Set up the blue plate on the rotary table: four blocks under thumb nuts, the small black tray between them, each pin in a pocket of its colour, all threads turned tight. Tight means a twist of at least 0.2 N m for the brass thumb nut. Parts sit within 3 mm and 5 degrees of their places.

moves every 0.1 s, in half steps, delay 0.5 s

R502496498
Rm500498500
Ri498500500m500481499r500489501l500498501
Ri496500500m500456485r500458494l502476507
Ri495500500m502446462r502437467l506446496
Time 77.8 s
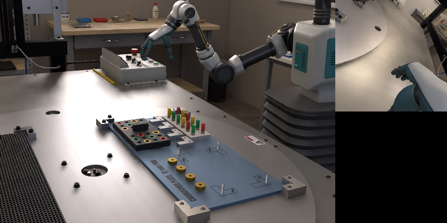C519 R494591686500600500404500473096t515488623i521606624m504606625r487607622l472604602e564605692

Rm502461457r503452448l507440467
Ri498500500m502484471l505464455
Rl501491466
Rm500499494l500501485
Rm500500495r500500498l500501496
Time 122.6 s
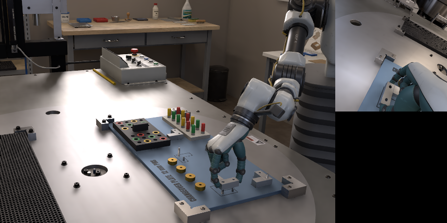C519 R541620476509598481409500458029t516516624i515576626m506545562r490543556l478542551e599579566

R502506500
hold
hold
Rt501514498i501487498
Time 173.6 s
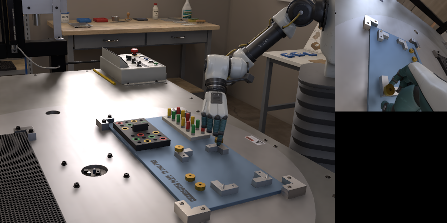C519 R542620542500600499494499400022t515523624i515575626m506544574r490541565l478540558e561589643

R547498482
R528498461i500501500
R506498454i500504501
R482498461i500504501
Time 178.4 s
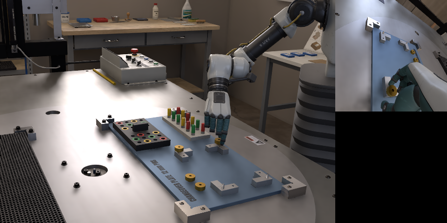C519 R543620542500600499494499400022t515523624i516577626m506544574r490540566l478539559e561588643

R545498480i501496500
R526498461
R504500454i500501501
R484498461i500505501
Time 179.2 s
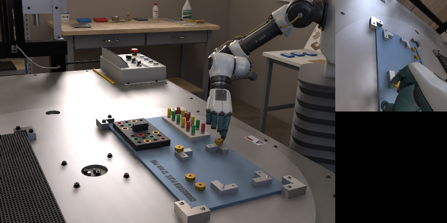C519 R548620547500600499493499400017t515522624i515566625m506544574r490540566l478539559e561586650

Ri499499500
Ri500497500
Ri501496500
hold
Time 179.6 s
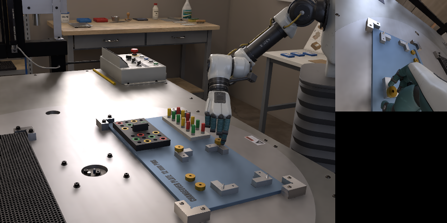C519 R544620541500600500494500400021t515523624i516574625m506544574r490540566l478539559e565593639

hold
R500496510
R499496518
R491496524
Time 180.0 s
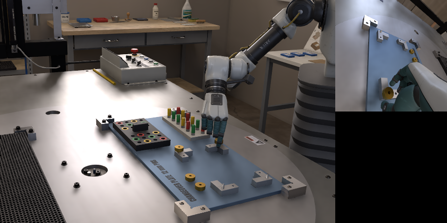C519 R543620539500600500494500400021t515523624i514574626m506544574r490540566l478539559e566594637

R481498525
R480498533502500500500
R490498540i500495499
R514498541i501493499
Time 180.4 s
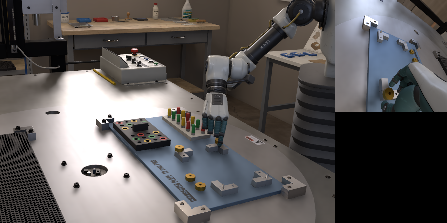C519 R543620540500600500494500400020t515523624i515572626m506544574r490540566l478539559e564592640

R535498532i501492499
R548496506i501495499
R545498482
R526498461i500502500
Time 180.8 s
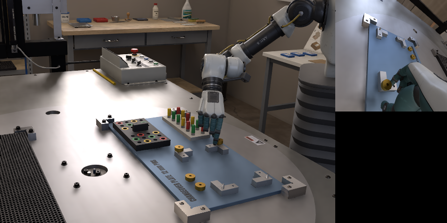C519 R540620545500600500494500400022t515523624i514576626m506544574r490540566l478539559e558582648

R504498456
R484498463i499505501
R469498472i498507502
R471500477i498508502
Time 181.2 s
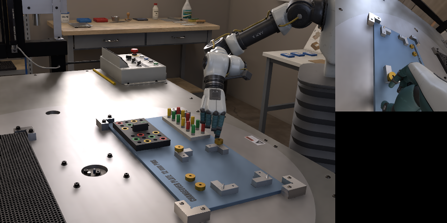C519 R546620550500600500494500400018t515522624i516568625m506544574r490540566l478539559e558582652

R479500477i497505501
R495500484i498501500
Ri500498499
hold
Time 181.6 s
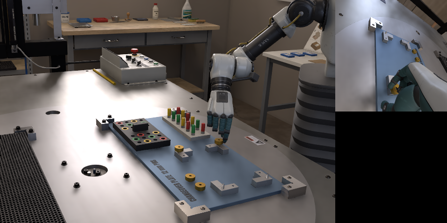C519 R547620543501600500494500400017t515523624i517567624m506544574r490540566l478539559e564592642

hold
Ri500499500
R510498502
R526496507
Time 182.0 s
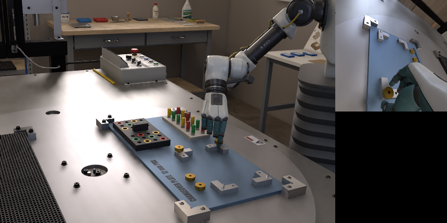C519 R543620539500600500494500400021t515523624i514574626m506544574r490540566l478539559e566594636

R537496520
R534496534
R518498535
R497496520
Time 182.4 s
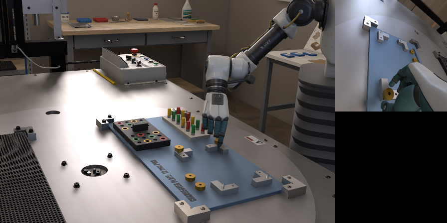C519 R544620539500600500494500400020t515523624i515572625m506544574r490540566l478539559e566594636

R484496497
R479498481
R475498477
R465498486
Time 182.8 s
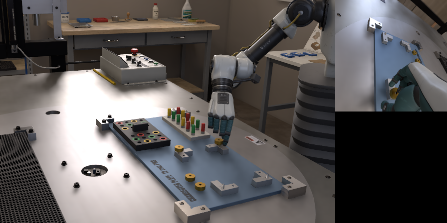C519 R549620544500600500494500400020t515523624i515571625m506544574r490540566l478539559e565592644

R460498502i498505500
R465500518i498500500
R475498523i499496500
R479496515i499494500
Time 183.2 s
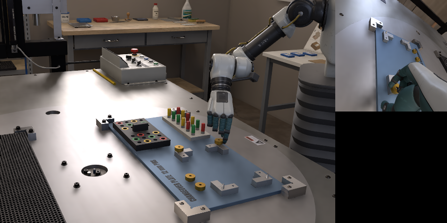C519 R548620543501600500494500400018t515523624i517567625m506544574r490540566l478539559e564591642

R488494495i500495499
R503496474
R530498467i501499500
R559498475
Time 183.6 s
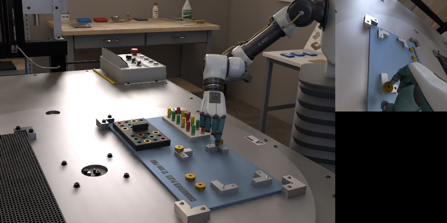C519 R540620544500600500494500400022t515523624i514576626m506544574r490540566l478539559e559586645

R568496499
R553496527
R524498533
R497498520
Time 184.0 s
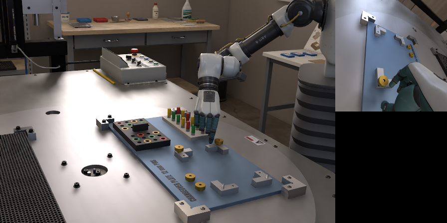C519 R539620543500600500494500400019t515523624i515571625m506544574r490540566l478539559e562589641

R482498497
R477498481
R475498479i499501500
R467496486
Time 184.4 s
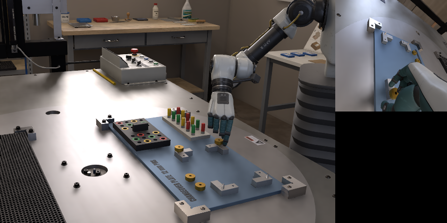C519 R549620542500600500494500400020t515523624i515571626m506544574r490540566l478539559e566594642

R462498502i498504500
R467498518i498499499
R475498525i498496499
R479496517i499494499
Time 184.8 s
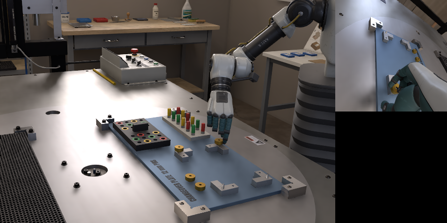C519 R547620543501600500494500400018t515523624i517567625m506544574r490540566l478539559e564592642

R488496495i500495500
R503496474i501498500
R522498463
R534500468
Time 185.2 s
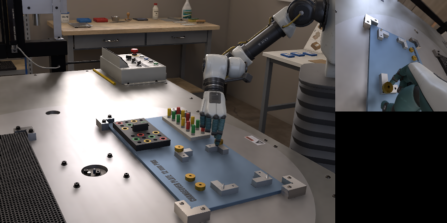C519 R540620544500600500494500400022t515523624i514576625m506544574r490540566l478539559e559586645

R533498480
hold
R508496498
hold
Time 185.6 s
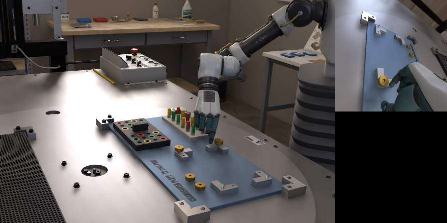C519 R539620543500600500494500400020t515522624i515571625m506544574r490540566l478539559e562589641

hold
hold
hold
R504498500
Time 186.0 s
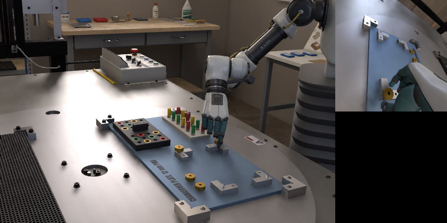C519 R544620539500600500494500400020t515522624i515571625m506544574r490540566l478539559e566594637

hold
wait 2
R502498500500502500500t500504500i500496500
R502498500500504500500
R502498500500504500500t500504500i500496500
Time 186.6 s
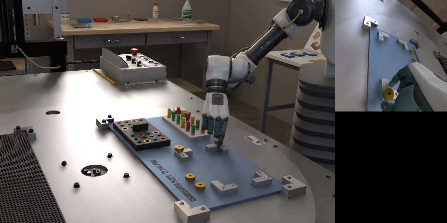C519 R544620539500600500494500400020t515522624i515571625m506544574r490540566l478539559e566594636

Rt500504500i500496500
Ri500496500
Rt500504500i500496500
Rt499499500i500496500
R502498498500502500500t500510497i501490497m500500499r500500499l501501499
R502498498500512500500t502522492i504479492m500500497r500500497l501501498
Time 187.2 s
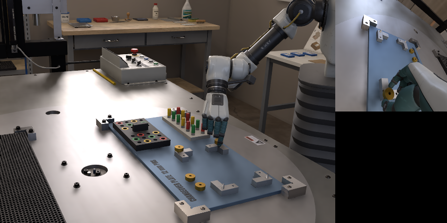C519 R544620539500600500492500400014t515527624i515567625m506544574r490540566l478539559e567595636

R502498500500522500500t503532487i505471486l501500497
R502496500500526502500i505472487m500500497r500500497l500500497
R504496498500526502500t504531487m500500497r500500497
R502496500500528500500m500500497r500500497l501501498
R500496500500528500500m500500497r500500497l501501498
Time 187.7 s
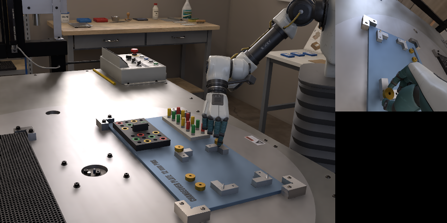C519 R544620539500600500491500400009t515529624i515563625m506544573r490540566l479539559e567595636

R500496500500528500500
R502496500500526502500m500500497r500501497l500500498
R502496500500526502500
R502496500500528500500m500500497r500501498l500501498
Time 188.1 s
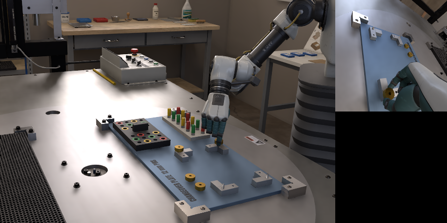C519 R544620539500600500474500403008t514530624i515562625m506544569r490540562l479540555e572599634

R500496500500528500500
R500496500500528500500
R502496500502526502500t506531487m500501499r500501499l500501499
R502496500502526500500
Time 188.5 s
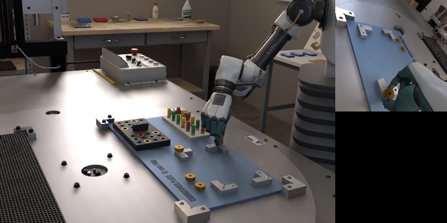C519 R544620539500600500457500410008t514530624i515562625m506544566r490540558l479540553e578603631

R502496500500524500500
R502496500500522500500r499502499
R502496500500522502500
R502496500500522502500
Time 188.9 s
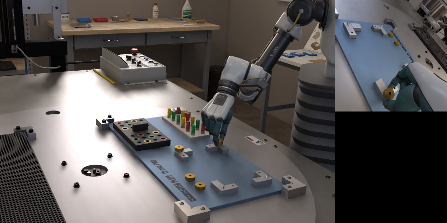C519 R544620539500600499441500419008t514530624i515562625m506544563r490541557l479541551e584606627

R502496500500520500500
R500496500500520500500
R500496500500520500500
R502496500500520502500
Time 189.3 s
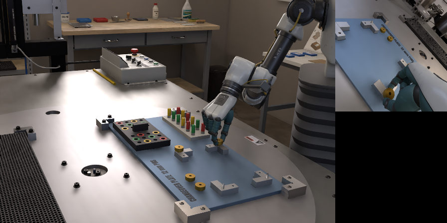C519 R544620539500600500429500429009t514530624i515562625m506545563r490543556l478542551e588608622

R500496500500520502500
R500496500502520500500t508531487i505473488
R500496502500522500500
R500496502500522500500
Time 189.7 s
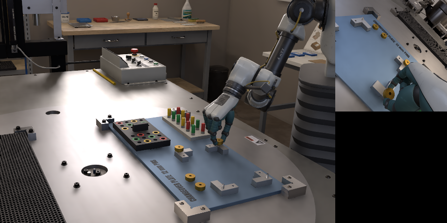C519 R544621539500600500421500439009t513530624i515562625m506545563r490543556l478542551e591609619

R502496500500522500500t510532487
R502496500502520500500
R502496500500520502500
R500496500500520502500
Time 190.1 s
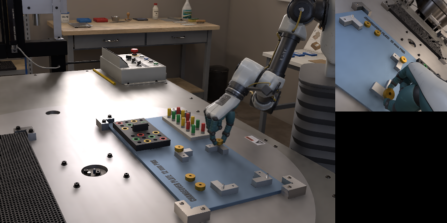C519 R544620539500600500413500451008t513530624i516562625m506545563r490543556l478542551e596610615

R502496500500522500500
R502496500500522500500
R500496500500522500500t512532487
R500496502500520500500
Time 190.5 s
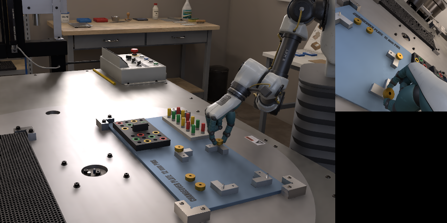C519 R544620539500600500407500463008t513530624i517562625m506545563r490543556l478542551e598610611

R502496502500516500500
R502496500500512500500
R502496500500508500500t513532486
R502496502500508500500
